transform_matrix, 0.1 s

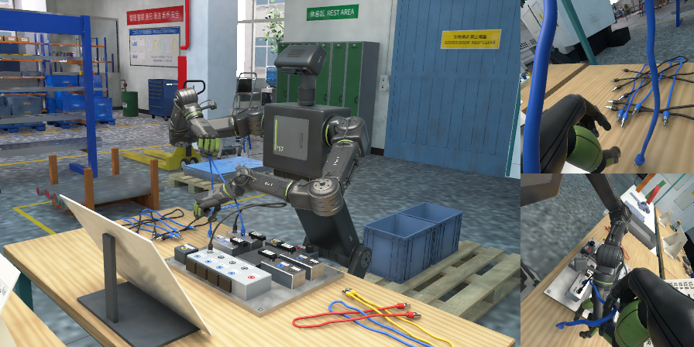R 364 -132 293, 0 0 -100, 0 100 0, 0, tips 16 39 106, 20 48 108, 6 45 63, -10 43 56, -22 42 51. L 399 -114 93, -6 -36 -93, -76 62 -19, 15, tips 15 -26 124, 15 -69 126, 6 -43 74, -10 -40 66, -22 -38 59. Base. Camera 1358 1113 612, -69 -69 -23, -71 70 3
right matrix: -1.000 0.002 -0.003 0.364 0.002 1.000 0.002 -0.132 0.003 0.002 -1.000 0.293; gripper: 0.000; thumb: 0.016 0.039 0.106; index: 0.020 0.048 0.108; middle: 0.006 0.045 0.063; ring: -0.010 0.043 0.056; little: -0.022 0.042 0.051
left matrix: -0.650 -0.758 -0.062 0.399 -0.693 0.623 -0.362 -0.114 0.313 -0.192 -0.930 0.093; gripper: 0.015; thumb: 0.015 -0.026 0.124; index: 0.015 -0.069 0.126; middle: 0.006 -0.043 0.074; ring: -0.010 -0.040 0.066; little: -0.022 -0.038 0.059
base: 0.000 0.000 0.000

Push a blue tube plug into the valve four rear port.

right matrix: -1.000 0.002 -0.003 0.364 0.002 1.000 0.001 -0.132 0.003 0.001 -1.000 0.293; thumb: 0.018 0.045 0.103; index: 0.022 0.042 0.103; middle: 0.006 0.044 0.063; ring: -0.011 0.042 0.056; little: -0.021 0.042 0.051
left matrix: -0.571 -0.820 0.040 0.384 -0.775 0.522 -0.355 -0.111 0.270 -0.234 -0.934 0.077; thumb: 0.015 -0.026 0.125; index: 0.016 -0.068 0.126; ring: -0.010 -0.041 0.066; little: -0.021 -0.039 0.058
